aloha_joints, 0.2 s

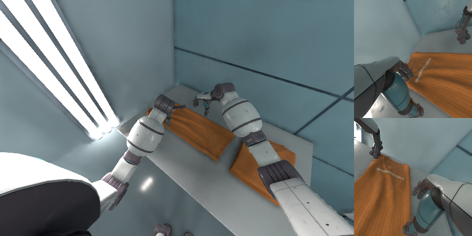R joints 55 14 -41 80 45 -70 -13, 777 46 133, 0 0 -100, 64 77 0, 88, tips 21 4 153, 30 112 155, 5 112 155. L joints 24 15 -12 116 -8 -98 43, 629 252 133, 1 0 -100, -84 -55 0, 89, tips 21 -3 153, 30 -112 155, 6 -112 154. Torso joints 550. Base. Head 17 49. Camera 128 23 747, 63 20 -75, 30 -96 0
[0.410, 0.270, -0.208, 2.025, -0.148, -1.712, 0.751, 0.75, 0.021, -0.003, 0.153, 0.030, -0.112, 0.155, 0.006, -0.112, 0.154, 0.954, 0.240, -0.714, 1.397, 0.788, -1.220, -0.222, 0.74, 0.021, 0.004, 0.153, 0.030, 0.112, 0.155, 0.005, 0.112, 0.155, 0.550, 0.000, 0.000, 0.000, 0.300, 0.848]

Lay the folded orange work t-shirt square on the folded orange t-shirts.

[0.419, 0.212, -0.254, 1.991, -0.270, -1.760, 0.867, 0.76, 0.021, -0.003, 0.153, 0.030, -0.113, 0.155, 0.006, -0.114, 0.154, 0.983, 0.215, -0.724, 1.303, 0.859, -1.195, -0.352, 0.77, 0.021, 0.003, 0.153, 0.030, 0.114, 0.155, 0.005, 0.114, 0.155, 0.550, 0.000, 0.000, 0.000, 0.298, 0.849]
